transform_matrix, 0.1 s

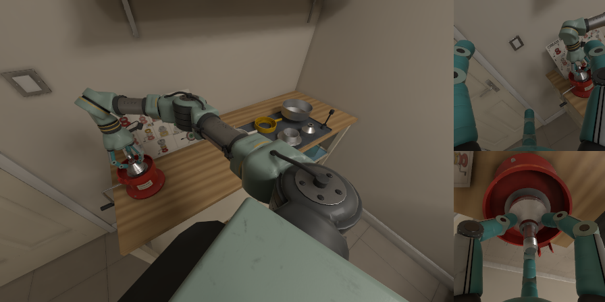R 620 -143 160, -5 4 -100, -91 41 6, 38, tips 0 -27 146, 23 13 146, -23 13 146. L 441 187 518, 80 -60 -9, -60 -80 3, 142, tips 0 82 147, 71 -41 147, -71 -41 147. Base. Head -52 45. Camera 76 -63 618, 43 -56 -71, -79 -62 0
right matrix: -0.411 -0.910 -0.053 0.620 -0.912 0.409 0.035 -0.143 -0.010 0.062 -0.998 0.160; gripper: 0.038; thumb: 0.000 -0.027 0.146; index: 0.023 0.013 0.146; middle: -0.023 0.013 0.146
left matrix: 0.093 -0.595 0.798 0.441 -0.028 -0.803 -0.596 0.187 0.995 0.033 -0.091 0.518; gripper: 0.142; thumb: 0.000 0.082 0.147; index: 0.071 -0.041 0.147; middle: -0.071 -0.041 0.147
base: 0.000 0.000 0.000
head: -0.906 0.787

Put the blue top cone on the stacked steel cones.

right matrix: -0.411 -0.910 -0.053 0.620 -0.912 0.409 0.035 -0.143 -0.011 0.062 -0.998 0.170; thumb: 0.000 -0.027 0.147; index: 0.024 0.013 0.146; middle: -0.023 0.014 0.146
left matrix: 0.093 -0.595 0.798 0.441 -0.028 -0.803 -0.595 0.187 0.995 0.033 -0.092 0.518
head: -0.905 0.787
